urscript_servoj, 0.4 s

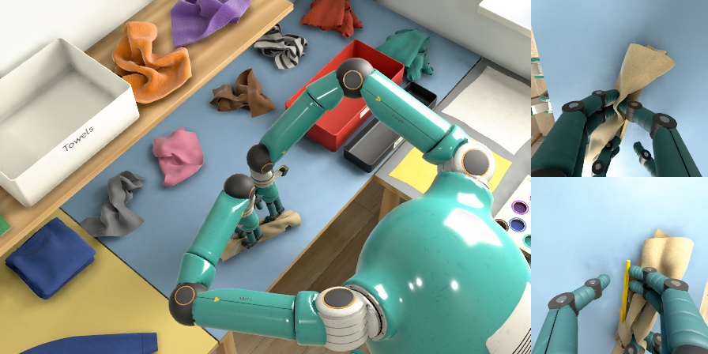R joints 141 30 -123 90 -57 51 73, 498 11 28, -1 0 -100, -100 8 1, 26, tips 0 -22 145, 12 20 147, -12 21 146. L joints 95 55 -62 110 -99 94 74, 478 117 43, 1 0 -100, 100 0 1, 0, tips 0 5 144, 12 -8 146, -12 -7 145. Torso joints 365. Base. Camera -194 726 1614, 39 -41 -82, -76 -65 -4
servoj([2.4693, 0.5228, -2.1444, 1.5704, -0.9971, 0.8886, 1.2809]) # right
rq_move(203) # right
set_thumb([0.000, -0.022, 0.145]) # right
set_index([0.012, 0.020, 0.147]) # right
set_middle([-0.012, 0.021, 0.146]) # right
servoj([1.6569, 0.9638, -1.0746, 1.9221, -1.7207, 1.6410, 1.2986]) # left
rq_move(255) # left
set_thumb([0.000, 0.005, 0.144]) # left
set_index([0.012, -0.008, 0.146]) # left
set_middle([-0.012, -0.007, 0.145]) # left
set_torso([0.365])
set_base([0.000, 0.000, 0.0000])

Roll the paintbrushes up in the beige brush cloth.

servoj([2.4710, 0.5222, -2.1440, 1.5726, -0.9968, 0.8882, 1.2833]) # right
rq_move(202) # right
set_thumb([0.000, -0.022, 0.146]) # right
set_index([0.012, 0.021, 0.146]) # right
set_middle([-0.012, 0.022, 0.147]) # right
set_thumb([0.000, -0.003, 0.139]) # left
set_index([0.012, 0.000, 0.143]) # left
set_middle([-0.012, -0.001, 0.142]) # left
set_base([0.000, 0.000, -0.0003])
